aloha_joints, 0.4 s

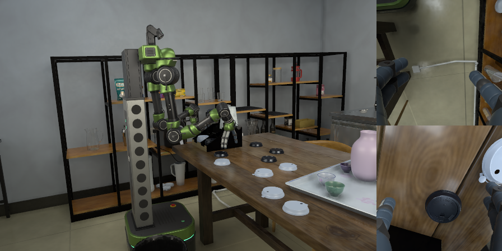R joints 33 -2 125 36 -100 130, 425 -365 847, 0 0 -100, -85 -52 0, 126, tips 0 -74 145, 12 73 147, -12 73 147. L joints 16 -1 113 -36 -91 -123, 444 389 784, 0 0 -100, 17 98 0, 88, tips 0 53 146, 12 -52 147, -12 -52 147. Torso joints 549. Base. Camera -363 -1942 1276, 31 94 -17, 95 -32 -5
[0.274, -0.017, 1.969, -0.621, -1.594, -2.150, 0.70, 0.000, 0.053, 0.146, 0.012, -0.052, 0.147, -0.012, -0.052, 0.147, 0.572, -0.027, 2.176, 0.633, -1.753, 2.266, 1.00, 0.000, -0.074, 0.145, 0.012, 0.073, 0.147, -0.012, 0.073, 0.147, 0.549, 0.000, 0.000, 0.000]

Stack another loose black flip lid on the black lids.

[0.274, -0.017, 1.968, -0.621, -1.594, -2.149, 0.70, 0.000, 0.053, 0.146, 0.012, -0.053, 0.147, -0.012, -0.052, 0.147, 0.493, -0.176, 2.305, 0.618, -1.728, 2.270, 1.00, 0.000, -0.075, 0.145, 0.012, 0.074, 0.146, -0.012, 0.073, 0.147, 0.549, 0.000, 0.000, 0.000]
